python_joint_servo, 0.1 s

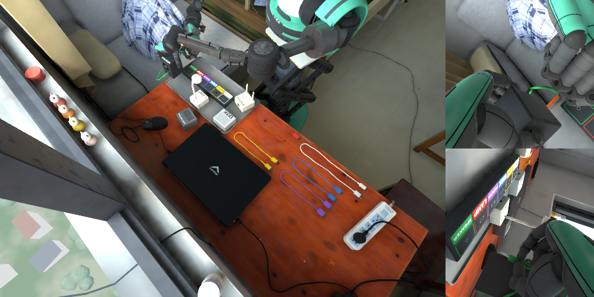R joints 9 73 -18 125 111 -22 -122, 494 -171 120, 88 23 -42, -25 97 1, 0, tips 18 37 106, 19 54 108, 7 45 63, -10 44 55, -22 42 50. L joints 99 2 -94 61 108 -51 -35, 554 -169 127, 9 0 -100, -7 100 -1, 58, tips 27 -11 124, 22 -85 125, 4 -82 126, -13 -78 121, -27 -75 109. Torso joints 211. Base. Camera 712 623 878, -17 -37 -91, -87 49 -3
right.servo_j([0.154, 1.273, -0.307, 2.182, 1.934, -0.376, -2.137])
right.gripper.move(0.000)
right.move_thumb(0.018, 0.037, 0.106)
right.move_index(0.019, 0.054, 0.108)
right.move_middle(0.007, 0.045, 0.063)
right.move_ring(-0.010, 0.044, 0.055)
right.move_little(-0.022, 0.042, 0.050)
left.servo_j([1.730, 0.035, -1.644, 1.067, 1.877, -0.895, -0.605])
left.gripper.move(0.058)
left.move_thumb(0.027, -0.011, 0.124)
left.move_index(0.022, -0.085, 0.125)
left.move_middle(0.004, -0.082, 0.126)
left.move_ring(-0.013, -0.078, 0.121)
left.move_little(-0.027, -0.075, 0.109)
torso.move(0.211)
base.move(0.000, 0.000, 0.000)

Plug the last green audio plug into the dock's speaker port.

right.servo_j([0.153, 1.275, -0.306, 2.184, 1.934, -0.375, -2.137])
right.move_thumb(0.019, 0.051, 0.098)
right.move_index(0.022, 0.040, 0.098)
right.move_middle(0.007, 0.046, 0.062)
left.servo_j([1.731, 0.039, -1.644, 1.072, 1.875, -0.895, -0.603])
left.gripper.move(0.043)
left.move_thumb(0.024, -0.072, 0.096)
left.move_index(0.020, -0.043, 0.114)
left.move_middle(0.004, -0.059, 0.120)
left.move_ring(-0.012, -0.070, 0.120)
left.move_little(-0.028, -0.071, 0.109)
